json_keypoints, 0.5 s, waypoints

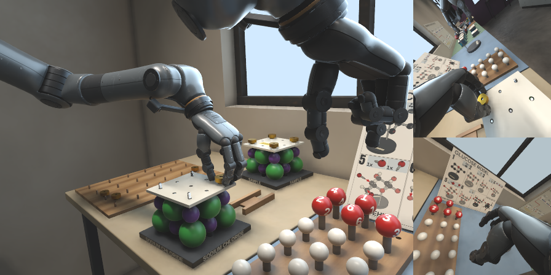R 502 -399 244, 0 0 -100, 92 -40 0, 40, tips 17 8 124, 27 84 125, 6 44 75, -13 40 67. L 528 -113 127, 0 0 -100, -21 98 1, 26, tips 17 -26 123, 25 -68 124, 6 -68 125, -13 -42 57. Base. Camera 174 -570 329, 57 80 -20, 80 -59 -8
{"right": {"points": [501.6, -399.0, 364.3, 474.6, -387.1, 244.2, 529.2, -411.0, 244.3], "thumb": [17.2, 7.8, 123.6], "index": [26.9, 83.9, 124.8], "middle": [5.6, 43.9, 75.1], "ring": [-13.1, 40.4, 67.0]}, "left": {"points": [528.2, -113.4, 246.9, 523.0, -90.4, 127.0, 532.6, -135.2, 126.8], "thumb": [17.3, -25.9, 123.1], "index": [25.4, -68.1, 124.4], "middle": [5.6, -68.4, 124.9], "ring": [-13.5, -41.8, 56.7]}, "base": [0.0, 0.0, 0.000]}

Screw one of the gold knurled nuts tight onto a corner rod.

{"right": {"points": [501.4, -400.4, 364.3, 474.7, -387.9, 244.2, 529.9, -412.0, 244.5], "thumb": [17.1, 8.2, 123.6], "index": [26.8, 83.8, 124.7], "middle": [5.6, 43.8, 75.3], "ring": [-13.1, 40.5, 67.1]}, "left": {"points": [527.7, -117.3, 246.9, 506.7, -111.5, 127.0, 547.3, -123.0, 126.8], "thumb": [17.3, -28.5, 123.0], "index": [25.5, -64.3, 124.4], "middle": [5.6, -64.1, 123.9], "ring": [-13.3, -39.9, 66.9]}, "base": [0.0, 0.1, 0.000]}
